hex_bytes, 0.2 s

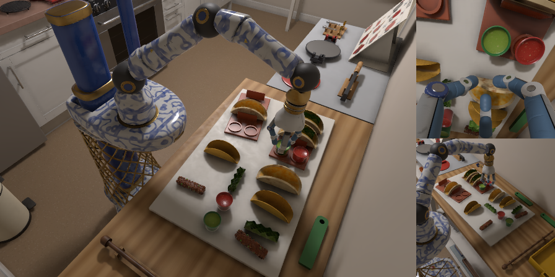R 242 663 574, -5 100 -6, 71 -1 -70, 26, tips 0 -21 147, 18 10 146, -18 11 147. Base. Camera 785, 1 74 67, 100 -1 0

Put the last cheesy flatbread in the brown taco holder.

76F9588437CA77F9A1D08800800800800800800800800800800800800
